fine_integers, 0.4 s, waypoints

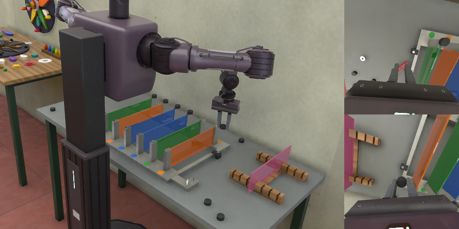R 417 -254 161, 0 -1 -100, -37 93 0, 26. L 385 358 181, 0 0 -100, 9 -100 0, 16. Base. Camera -792 -1054 891, 66 61 -44, 69 -72 6
41653,-25358,16104,5964,-30814,77,2634,38467,35826,18100,-31372,-1418,-14,1598,0,0,0

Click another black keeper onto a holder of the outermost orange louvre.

46456,-19386,14913,2132,-31330,116,2,38480,35887,18065,-31382,-1417,-10,1598,-4,-3,0
